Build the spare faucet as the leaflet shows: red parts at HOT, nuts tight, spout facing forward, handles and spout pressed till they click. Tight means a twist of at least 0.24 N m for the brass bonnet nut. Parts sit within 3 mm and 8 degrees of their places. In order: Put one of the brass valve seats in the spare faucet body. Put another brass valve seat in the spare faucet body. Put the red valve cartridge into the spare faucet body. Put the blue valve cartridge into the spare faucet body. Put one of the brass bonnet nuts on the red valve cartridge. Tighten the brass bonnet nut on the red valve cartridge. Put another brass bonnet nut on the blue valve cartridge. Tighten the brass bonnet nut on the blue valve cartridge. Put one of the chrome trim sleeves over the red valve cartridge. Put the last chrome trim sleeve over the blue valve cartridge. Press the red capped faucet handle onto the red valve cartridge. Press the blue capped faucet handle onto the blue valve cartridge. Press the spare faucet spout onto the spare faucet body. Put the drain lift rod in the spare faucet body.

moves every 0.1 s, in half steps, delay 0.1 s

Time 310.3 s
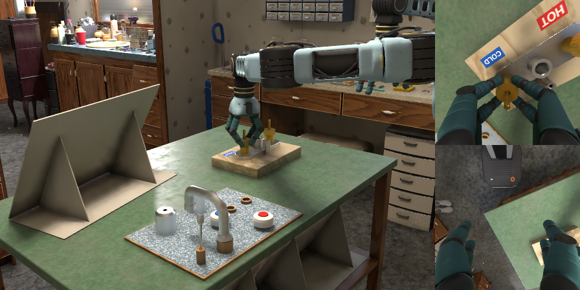C519 R612568565500600500410500457112t519434631i519566631m481566631r481434631e681523597 L517607574500600500599500517011t519513630i519486630m481486630r481514630e535542499

L502496499498644500500
L502496499498638500500t500493498i500511496m500510496r500489496e501492504
L502496499500608500500t500498499i500504499m500504499r500496499
L502496499500570500500t500501500i500499500m500499500r500501500
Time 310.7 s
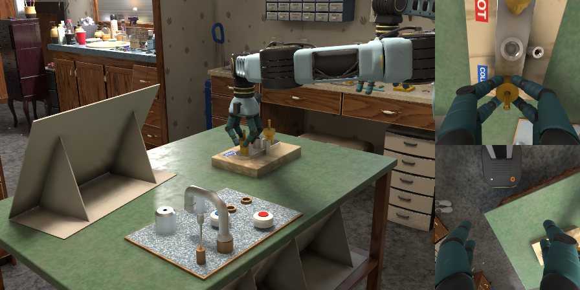C519 R612568565500600500410500457112t519434631i519566631m481566631r481434631e681523597 L517607574500600500576500435011t519513630i519486630m481485630r481514630e535542499

L502496499500534500500t500503500i500497500m500497500r500503500
Lt500505500i500495500m500495500r500505500
Lt499507500i500494500m500494500r500506500
Lt499506500i500495500
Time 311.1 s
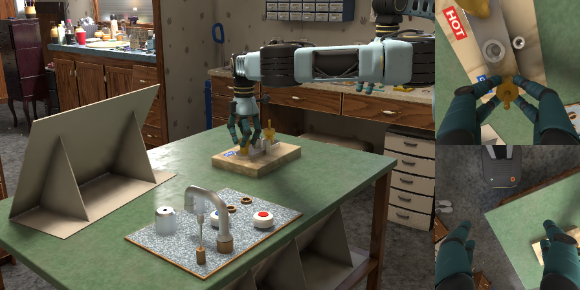C519 R612567565500600500410500457112t519434631i519566631m481566631r481434631e681523597 L517607573500600500552500415018t519517631i519482631m481482631r481517631e535541499

Li500498500
L504498499500492500500t500501500r500501500
L504498499500450500500
L504498499500404500500
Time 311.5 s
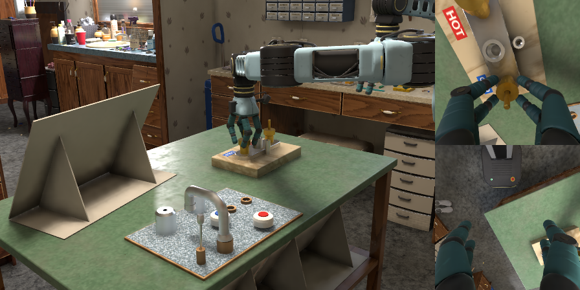C519 R612567565500600500410500457112t519434631i519566631m481566631r481434631e681523597 L517607573500600500553500415028t518522631i519478631m481478631r481522631e535541499

L502498499500370502500
L502498499500358502500
L502498499501356502500
L502498499502356500500
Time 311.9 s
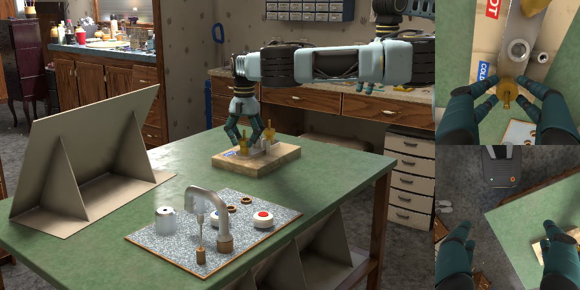C519 R612567565500600500410500457112t519434631i519566631m481566631r481434631e681523597 L517607573500600500595500467028t519522631i519478631m481478631r481522631e535541500

L502498499502356500500
L502498499500354500500
L504498499500354502500e501494502
L504498499500356502500
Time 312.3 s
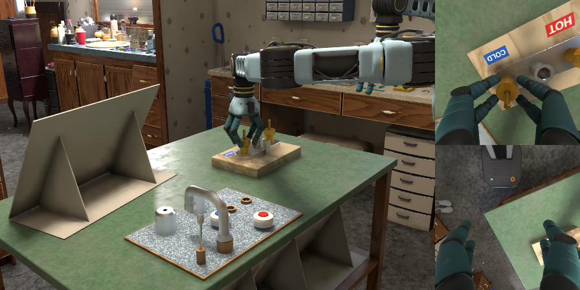C519 R612567565500600500410500457112t519434631i519566631m481566631r481434631e681523597 L517607573500600500585500553028t519522631i519478631m481478631r481522631e535542499

L504498499501356502500
L502498499502356500500
L502498499502354500500
L502498499500354500500
